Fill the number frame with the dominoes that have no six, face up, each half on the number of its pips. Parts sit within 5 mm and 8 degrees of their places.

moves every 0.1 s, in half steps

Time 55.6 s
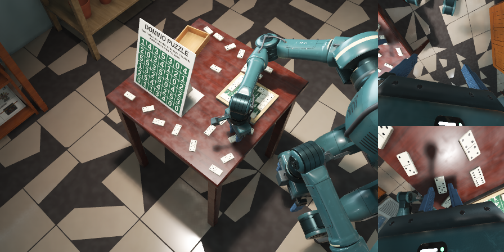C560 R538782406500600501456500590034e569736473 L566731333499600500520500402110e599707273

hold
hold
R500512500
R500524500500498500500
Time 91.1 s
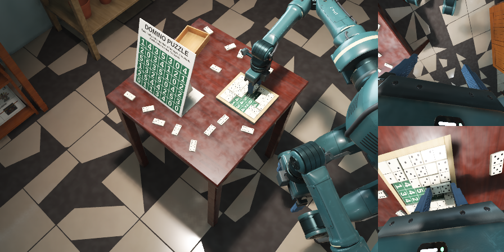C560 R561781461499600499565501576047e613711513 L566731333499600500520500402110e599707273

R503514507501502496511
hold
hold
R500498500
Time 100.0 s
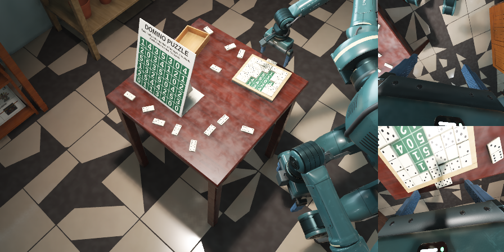C560 R585778497500600500424500565110e650690512 L566731333499600500520500402110e599707273

R506506508500466500500
hold
hold
hold
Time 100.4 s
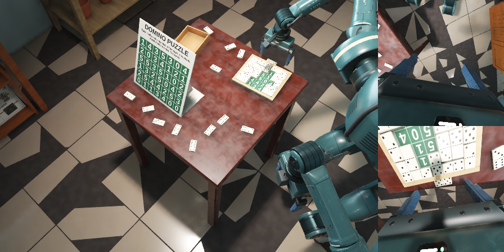C560 R586779498500600500418500558110e651689511 L566731333499600500520500402110e599707273

R500516498
R498534498
R498538498
R498528498
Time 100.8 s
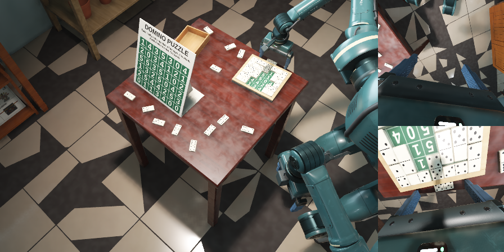C560 R586785498500600500418500558110e648690512 L566731333499600500520500402110e599707273

R499516496
R494506492
R490502488
R489500483500502500500
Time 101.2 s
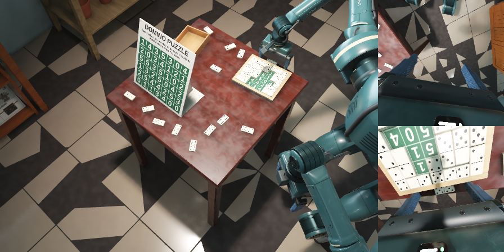C560 R585786497501600501419500558110e646691513 L566731333499600500520500402110e599707273

R484500472
R476500460498504502500
R473500455
R472500451498504502500
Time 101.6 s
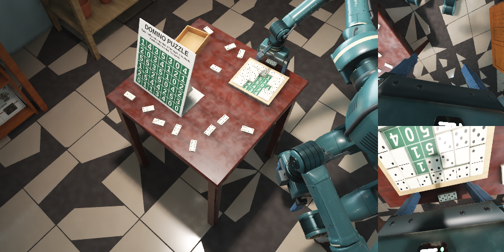C560 R581786490501600501420500560110e641693514 L566731333499600500520500402110e599707273

R471500446498504502500
R469500446498504502500
R469500446498504502500
R471500448498504502500
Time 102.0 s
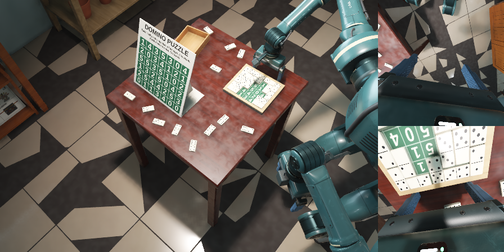C560 R576786481501600501423500563110e634698515 L566731333499600500520500402110e599707273

R472500451498504502500
R473500455
R476500460498502502500
R481500467
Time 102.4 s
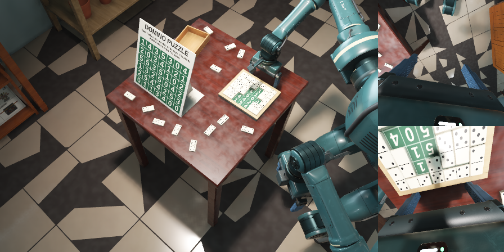C560 R572786473501600501424500565110e626703515 L566731333499600500520500402110e599707273

R483500474498502502500
R488500481
R495498493
R504492501
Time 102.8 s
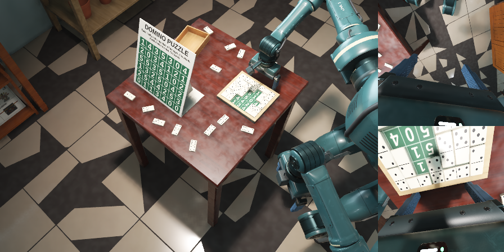C560 R571786471500600501425500566110e624704515 L566731333499600500520500402110e599707273

R505478503
R505466507500498500460
R513468532500496500460
R528476560500494500460e567470501
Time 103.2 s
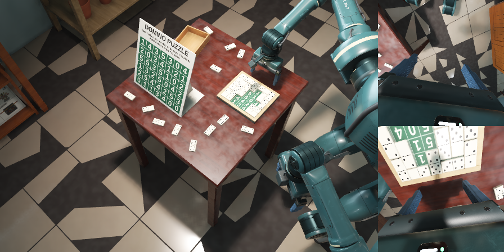C560 R573780476500600501423500564097e629701515 L566731333499600500520500402110e599707273

R543490592500492500460
R550502606500488500466
R546514596500490498500
R533518571500492500500
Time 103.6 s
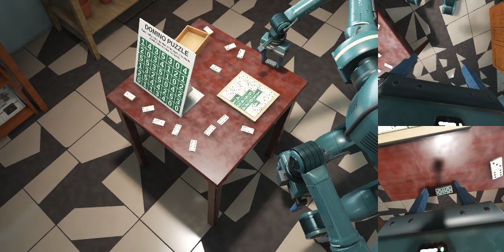C560 R582781495500600500419500559061e646693513 L566731333499600500520500402110e599706273

R518514539
hold
hold
hold
hold
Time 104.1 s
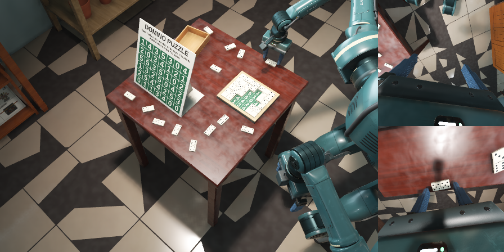C560 R584782498500600500419500558058e648691513 L566731333499600500520500402110e599706273

R500512498
R500524498
R500524500
R500516502500500500482
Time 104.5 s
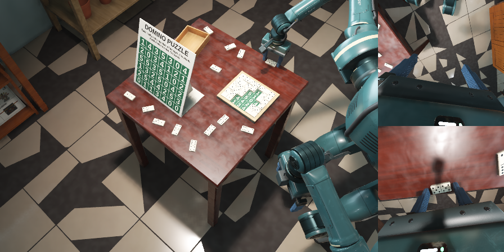C560 R584786498500600500419500558058e646692513 L566731333499600500520500402110e599706273

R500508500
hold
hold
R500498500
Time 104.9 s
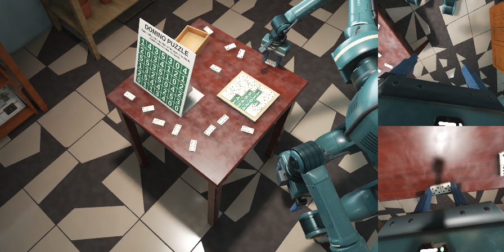C560 R584787498500600500418500558047e645692513 L566731333499600500520500402110e599706273

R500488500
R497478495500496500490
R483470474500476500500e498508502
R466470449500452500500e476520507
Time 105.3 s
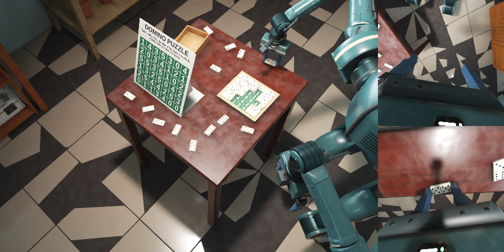C560 R582782495500600500412500548048e646692513 L566731333499600500520500402110e599706273

R448472423500428500500e444532510
R437476406500412500500e418542510
R436482395500404500500
R434488395500404500500
